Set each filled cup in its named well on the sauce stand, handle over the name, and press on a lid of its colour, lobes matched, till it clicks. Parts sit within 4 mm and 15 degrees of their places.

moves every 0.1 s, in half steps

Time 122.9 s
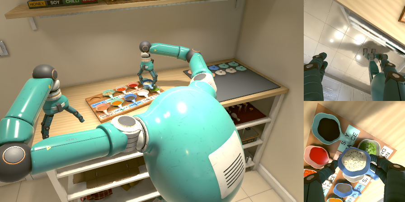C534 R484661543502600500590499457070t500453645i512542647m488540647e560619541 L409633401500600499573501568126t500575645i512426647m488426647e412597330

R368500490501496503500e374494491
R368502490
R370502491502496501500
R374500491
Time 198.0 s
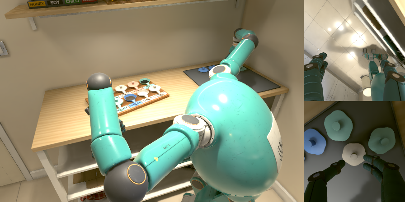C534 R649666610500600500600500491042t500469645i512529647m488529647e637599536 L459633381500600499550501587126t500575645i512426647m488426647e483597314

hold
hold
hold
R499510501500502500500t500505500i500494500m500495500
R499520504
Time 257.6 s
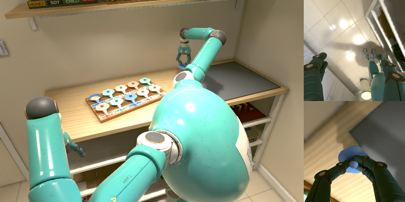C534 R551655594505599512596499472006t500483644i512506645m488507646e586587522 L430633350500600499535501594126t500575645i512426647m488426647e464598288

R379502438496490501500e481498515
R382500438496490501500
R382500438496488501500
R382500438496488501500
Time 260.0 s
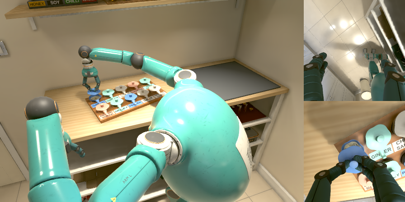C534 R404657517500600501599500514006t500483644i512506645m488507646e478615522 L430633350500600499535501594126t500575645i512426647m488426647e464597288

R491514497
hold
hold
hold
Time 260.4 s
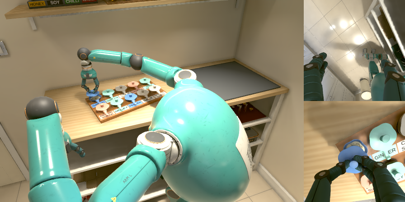C534 R403659516500600501599500515006t500483644i512506645m488507646e477616521 L430633350500600499535501594126t500575645i512426647m488426647e464598288

hold
R500506507499498498500
R503514515499496496500
R503522515500494493500
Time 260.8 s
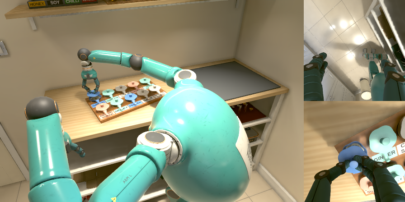C534 R404661518502600501599498517006t500483644i512506645m488507646e476616521 L430633350500600499535501594126t500575645i512426647m488426647e464598288

R502524513501494494500
R501524509
R501522504
R501518502499500498500
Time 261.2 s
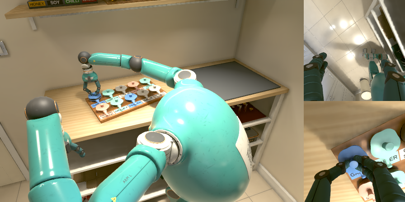C534 R404666520504600501598496519006t500483644i512506645m488507646e476618520 L430633350500600499535501594126t500575645i512426647m488426647e464598288

R500514500
R499512498t500511496m500486493
R500510500
R500510500
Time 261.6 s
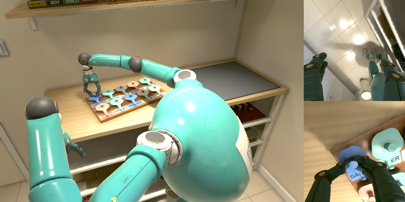C534 R404668520504600501598496519006t500483644i512506645m488507646e476619520 L430633350500600499535501594126t500575645i512426647m488426647e464597288

R500516500
R500520500
R501522502
R501522502
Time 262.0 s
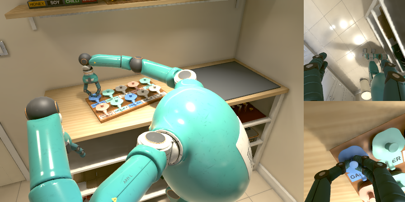C534 R404668520503600501598497519005t500484644i512506645m488506646e476620520 L430633350500600499535501594126t500575645i512426647m488426647e464597288

R501522502501500497500
Rt500512496m500490496
hold
R501520502t500509497i500494497m500492497
R501516502t500503499i500498499m500497499
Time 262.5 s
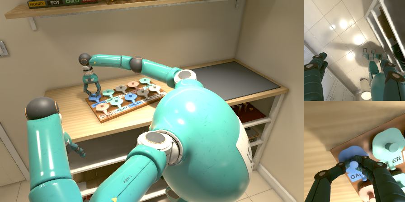C534 R404668520503600501598497519005t500484644i512506645m488507646e476620520 L430633350500600499535501594126t500575645i512426647m488426647e464598288

R501512502t500499500i500501500m500501500
R501508502t500497500i500502500m500502500
R501504502t500496500i500503500m500503500
R501498502t500495501i500504500m500504500
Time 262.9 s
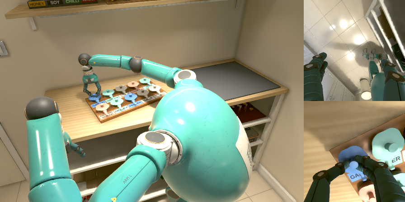C534 R404668520504600501598495519010t500482643i512508645m488509646e476620520 L430633350500600499535501594126t500575645i512426647m488426647e464598288

R500494500t500492502i500513501m500512501
R500494500t500491502m500512501
Rt500496501i500509501m500509501
Rt500501500m500503500
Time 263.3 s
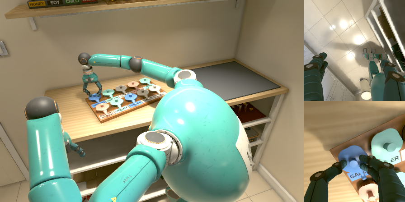C534 R404667520505600501598495519029t500474645i512520646m488521647e476619520 L430633350500600499535501594126t500575645i512426647m488426647e464598288

Rt500505500
R500496500t500498500i500507500m500506500
R500484500t500488500i500515500m500515500
R502470499
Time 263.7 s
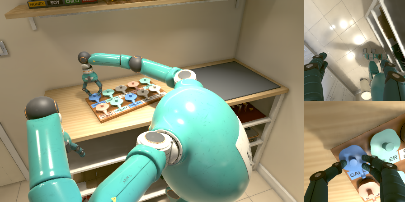C534 R404665520505600501598495519041t500470645i512528647m488528647e476618520 L430633350500600499535501594126t500575645i512426647m488426647e464598288

R502450496
R507436493t500496500
R519424482e512454506
R532424473e523444516
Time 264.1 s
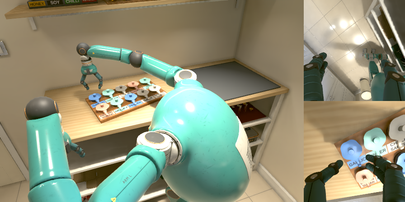C534 R407650517504600501598495519054t500464645i512535646m488535647e477611520 L430633350500600499535501594126t500575645i512426647m488426647e464598288

R539434468e534446521
R538448467e532448519
R531468474e525460512 Le503498501
R519474482e518468505
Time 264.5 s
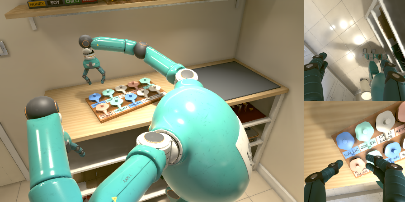C534 R414640511504600502598496519054t500464645i512535646m488535647e483600523 L430633350500600499535501594126t500575645i512426647m488426647e465597288

R510492490e506486501
hold
hold
R500502500
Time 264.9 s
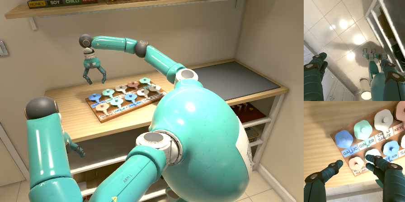C534 R415639510505600501598495519054t500464645i512535646m488535647e484598524 L430633350500600499535501594126t500575645i512426647m488426647e465597288

hold
R503502501t500504500i500496500m500496500
R517506503500502500500t500505500i500495500m500495500
R535512505500504500500m500495500
R556520507498508501500t500502500i500499500m500498500
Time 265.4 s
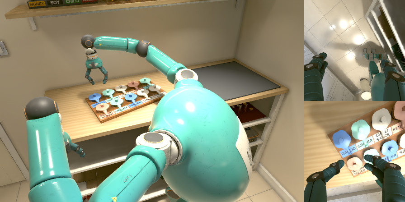C534 R418641511504600501598496517046t500468645i512531646m488532647e488599527 L430633350500600499535500594126t500575645i512426647m488426647e465597288

R576528511498512501500t500507499i500495499m500495499
R593534516498518501500t500503500i500498500m500498500
R605538515499522503500t500508498i500493499m500493499
R610538514499522503500t500498500i500501500m500501500
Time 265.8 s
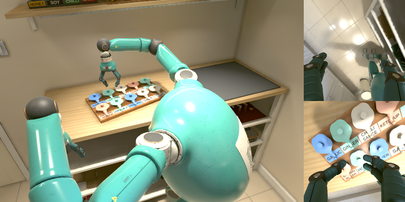C534 R437648514502600501600498505038t500472645i512528646m488528646e507601539 L430633350500600500535500594126t500575645i512426647m488426647e465597288

R604538513498520501500m500501500
R588536512498516501500i500503501
R569530508500512500500t500498501
R545526505500508500500
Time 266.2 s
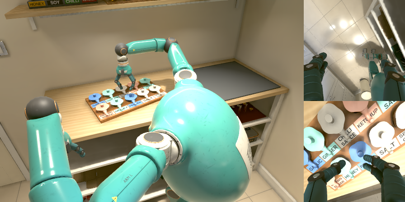C534 R457655516500600500600500492042t500470645i512529647m488529646e527602545 L430633350500600500535500594126t500575645i512426647m488426647e465597288

R524522503
R508514502499502498500
hold
hold
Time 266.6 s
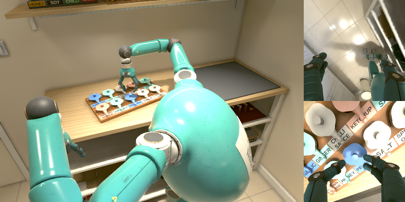C534 R460658517500600500600500490042t500470646i512530647m488529646e530602546 L430633350500600499535501594126t500575645i512426647m488426647e465597288

hold
hold
R500510500t500505500i500495500m500496500
R498520501501500502500
R498530501t500505500i500495500m500496500
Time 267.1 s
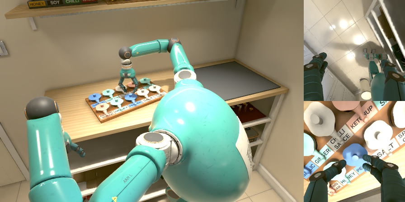C534 R460660517500600500600500490036t500473646i512527647m488526646e530603546 L430633350500600499535501594126t500575645i512426647m488426647e465597288

R499532503t500505500i500495500m500496500
R499528503t500505500i500495500m500496500
R500522500t500505500i500495500m500496500
Rt500505500i500495500m500496500
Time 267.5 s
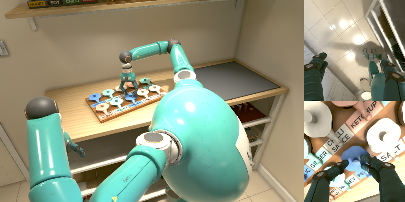C534 R460666517500600500600500490026t500479645i512521647m488522646e530605546 L430633350500600499535501594126t500575645i512426647m488426647e465597288

R500504500t500505500i500495500m500496500
Rt500505500i500495500m500496500
Rt500505500i500495500m500496500
Rt500505500i500495500m500496500
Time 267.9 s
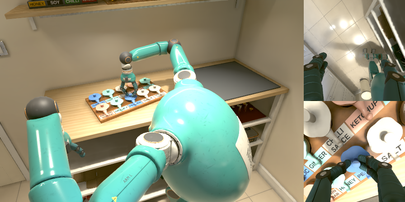C534 R460667517500600500600500490015t500484645i512516647m488518646e530605546 L430633350500600499535501594126t500575645i512426647m488426647e465597288

Rt500505500i500495500m500496500
Rt500500499i500494500m500501500
Rt500499500i500494500m500501500
Ri500493500
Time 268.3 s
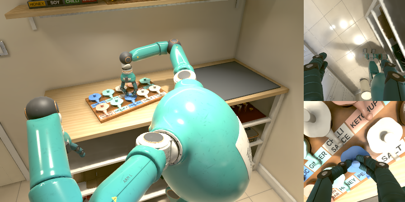C534 R460667517500600500600500490012t500485646i512511647m488518647e530605546 L430633350500600499535501594126t500575645i512426647m488426647e465597288

Ri500493499
Rt500505498i500496498m500497499
Rt500508496i500495496m500494498
Rt500508497i500496497
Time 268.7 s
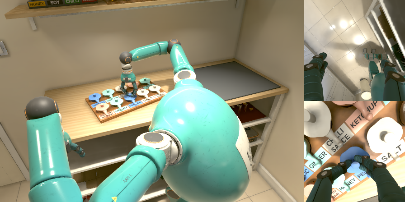C534 R460667517500600500600500490008t500486645i512507646m488517646e530605546 L430633350500600499535501594126t500575645i512426647m488426647e465597288

Rt500507498i500495498m500494499
Rt500508497i500495498m500492498
R500498500500494500500t500509497i500494498e501490497
R500498500500486500500m500491497e498490497
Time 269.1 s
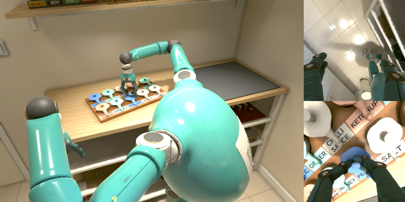C534 R460667517500600500600500492005t500488645i512505645m488516646e530604546 L430633350500600499535501594126t500575645i512426647m488426647e465597288

hold
R497500499500496500500
R497502499
hold
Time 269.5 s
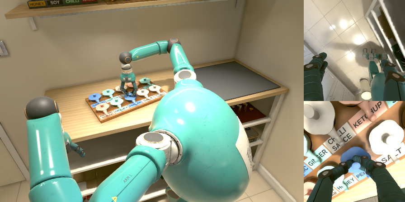C534 R459667517500600500600500497004t500489645i512504645m488516646e529604546 L430633350500600499535501594126t500575645i512426647m488426647e465597288

hold
hold
R500498500t500505498i500498499m500495498
Rt500501500i500499500m500499500
Rt500499500i500501500m500501500
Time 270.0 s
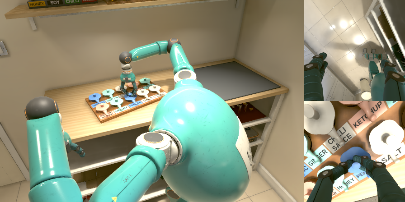C534 R459667517500600500600500497005t500488645i512505646m488517647e529604546 L430633350500600499535501594126t500575645i512426647m488426647e465597288

Rt500497500i500503500m500503500
Rt500496500i500504500m500504500
Rt500492500i500512501m500507500
Rt500485500i500523500m500516499
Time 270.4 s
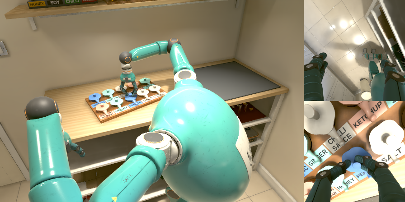C534 R459667517500600500600500497017t500482645i512511646m488522647e529604546 L430633350500600499535501594126t500575645i512426647m488426647e465597288

Rt500486500i500520501m500513500
Rm500508500
Rm500501500
Rm500497500
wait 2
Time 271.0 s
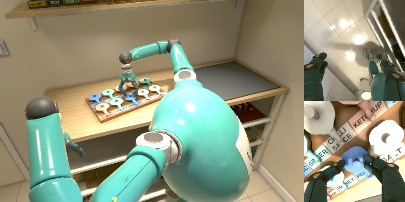C534 R459667517500600500600500497042t500470645i512529647m488530647e529604546 L430633350500600499535501594126t500575645i512426647m488426647e465597288

hold
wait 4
R492500498
R483500497
R482500498
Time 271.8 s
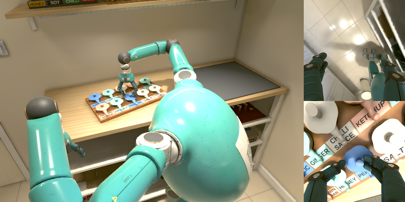C534 R457667516500600500600500497042t500470645i512529647m488529647e528604546 L430633350500600499535501594126t500575645i512426647m488426647e465597288

R486500500
R490498500
R493498500
R496500501
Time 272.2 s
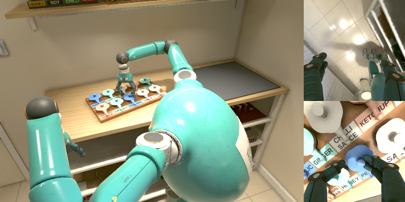C534 R455666516500600500600500497042t500470645i512529647m488529647e525604545 L430633350500600499535501594126t500575645i512426647m488426647e465597288

R497500499
R497500499
R500500500
R506500501
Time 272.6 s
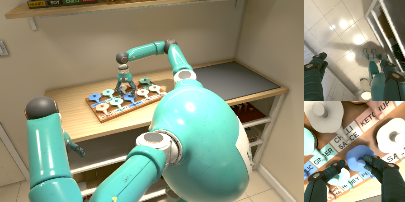C534 R455666516500600500600500497042t500470645i512529647m488530647e525604545 L430633350500600499535501594126t500575645i512426647m488426647e465597288

R510500500
R507500500
hold
hold
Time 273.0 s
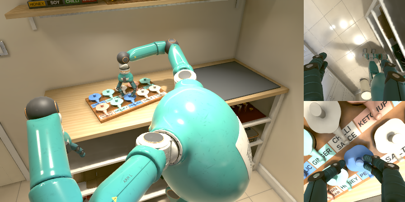C534 R456666516500600500600500497042t500470645i512529647m488529647e526604546 L430633350500600499535501594126t500575645i512426647m488426647e465597288

R513502501
R524500500
R529500500
R526500499
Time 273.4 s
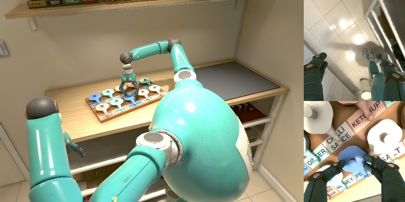C534 R461667516500600500600500497042t500470645i512529647m488529647e530604546 L430633350500600499535501594126t500575645i512426647m488426647e465597288

R519500499
R512500499
R507500500
R507500500
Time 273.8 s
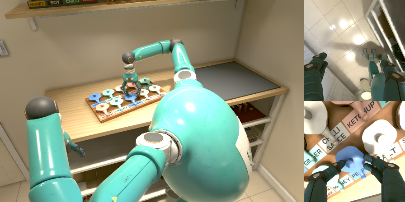C534 R464666516500600500600500497042t500470645i512529647m488529647e533603546 L430633350500600499535501594126t500575645i512426647m488426647e465597288

hold
hold
R502502499
hold
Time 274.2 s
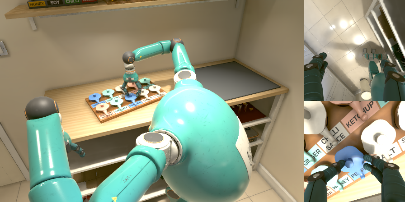C534 R464667516500600500600500497043t500469645i512529647m488529647e534603546 L430633350500600499535501594126t500575645i512426647m488426647e465597288

hold
hold
R494496499t500491500i500509500m500509500
R490490500t500480500i500518500m500517500
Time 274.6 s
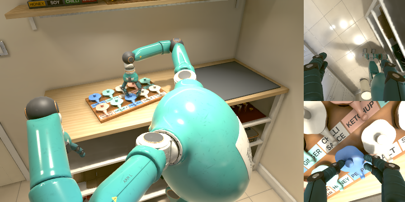C534 R463666516500600500600500497049t500466645i512532647m488533647e533603546 L430633350500600499535501594126t500575645i512426647m488426647e465597288

R491474501t500473500i500525500m500524500
R498460504i500522500m500521500
R505448518
R513446537t500496500
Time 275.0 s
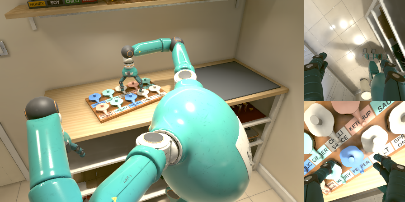C534 R464657519500600500600500497096t500442645i512556647m488555647e534602546 L430633350500600499535501594126t500575645i512426647m488426647e465597288

R522466563
R528488583
R530500593500502500500m500501500
R530500593
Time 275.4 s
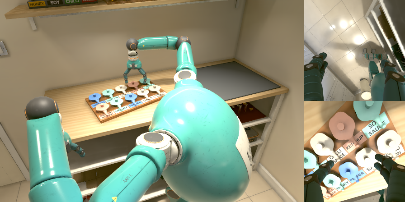C534 R469654537500600500600500496098t500442646i512557647m488557647e543601545 L430633350500600499535500594126t500575645i512426647m488426647e465597288

R532500592501502502500
R532500592501504502500
R530500593
R528502590
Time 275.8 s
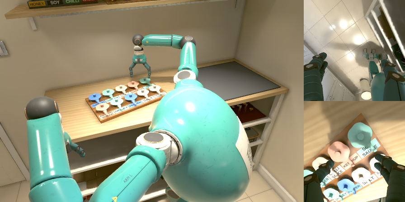C534 R476654557500600500600500494098t500441646i512557647m488557647e550601544 L430633350500600499535500594126t500575645i512426647m488426647e465597288

R527510581502502499500
R524518566
R515524543
R506524520
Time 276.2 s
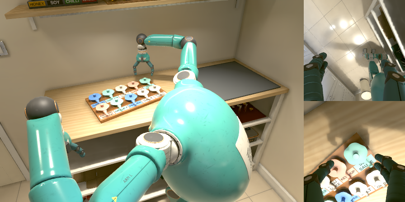C534 R481658569500600500600500494098t500441646i512557647m488557647e552601544 L430633350500600499535501594126t500575645i512426647m488426647e465597288

R499516506
R500506500
hold
hold
hold
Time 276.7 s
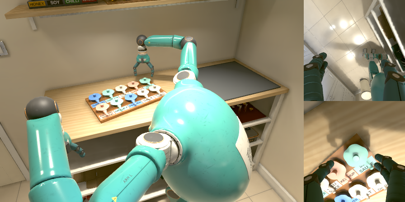C534 R481660570500600500600500494098t500441646i512557647m488557647e552601544 L430633350500600499535501594126t500575645i512426647m488426647e465597288

R503520501498504501500t500505500i500496500m500496500
R506540498498506501500
R506546498500504500500t500505500i500496500
R504542499501502502500i500496500m500496500
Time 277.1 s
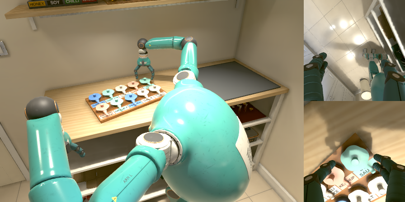C534 R482666569500600500600500491091t500446646i512554647m488554647e553602544 L430633350500600499535501594126t500575645i512426647m488426647e465597288

R503534501t500502500i500496500m500496500
R500524500i500495500m500496500
Rt500503500i500495500m500496500
R500504500t500503500i500495500m500496500
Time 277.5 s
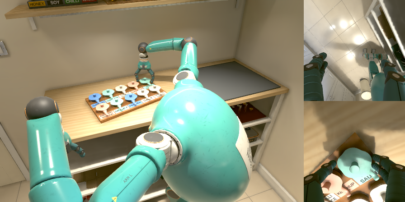C534 R482672569499600500600501491084t500448646i512549647m488549647e553602544 L430633350500600499535501594126t500575645i512426647m488426647e465597288

Rt500503500i500495500m500496500
Rt500503500i500495500m500495500
Rt500503500i500495500m500495500
Rt500504500i500495500m500495500
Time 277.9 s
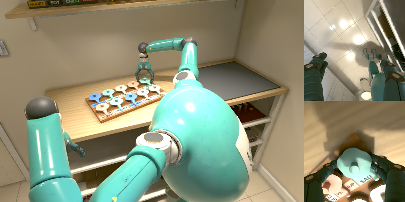C534 R482672569499600500600501491075t500451646i512544647m488544647e553602544 L430633350500600499535501594126t500575645i512426647m488426647e465597288

Rt500504500i500495500m500495500
Rt500499500i500500499m500495500
Rt500499500m500500499
Rt500504500i500498500m500498500
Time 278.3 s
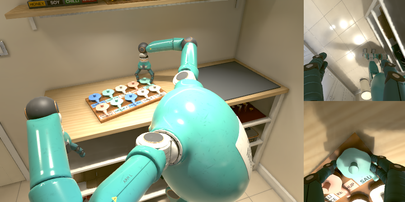C534 R482672569499600500600501491074t500451646i512542646m488541647e553602544 L430633350500600499535501594126t500575645i512426647m488426647e465597288

Rt500509500i500494500m500497500
Rm500496500
R500498500500504500500i500494500m500494500
R497498499500510500500i500493500
R497498499500514500500
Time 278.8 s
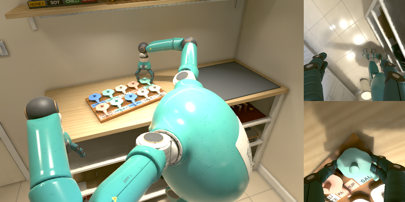C534 R482672569499600500599501487071t500453646i512542646m488541647e553602544 L430633350500600499535501594126t500575645i512426647m488426647e465597288

R497498499499516498500
R497500499499514498500
R497502499500508500500
R500502500500504500500
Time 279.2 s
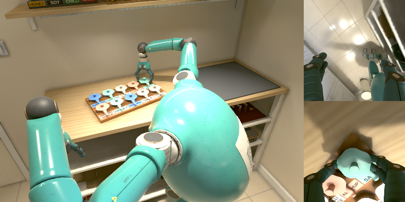C534 R481672569500600499598500478071t500453646i512541647m488541647e552602545 L430633350500600499535501594126t500575645i512426647m488426647e465597288

R500500500500502500500
R500500500
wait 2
Rt500504500i500497500m500497500
Rt500499500i500499500m500500501
Rt500498500i500502500m500502500
Rt500497500i500503500m500503500
